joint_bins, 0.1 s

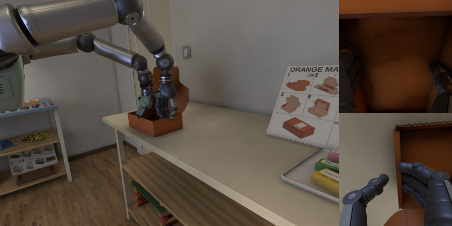R joints 107 14 -125 73 -64 26 56, 630 -130 85, 0 2 -100, -6 100 2, 23, tips 0 -21 145, 23 13 141, 0 20 147, -23 19 147. L joints 100 0 -129 64 -58 26 -26, 624 37 19, 0 -1 -100, 100 -5 0, 119, tips 0 70 145, 23 -67 146, 0 -67 146, -23 -67 147. Torso joints 702. Base. Camera 127 -893 326, 54 81 -24, 82 -57 -7

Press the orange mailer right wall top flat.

128 128 128 128 128 128 128 45 128 128 128 128 130 129 128 128 128 128 128 128 128 128 128 128 128 128 128 254 128 128 128 128 128 128 128 127 129 128 128 128 128 128 128 128
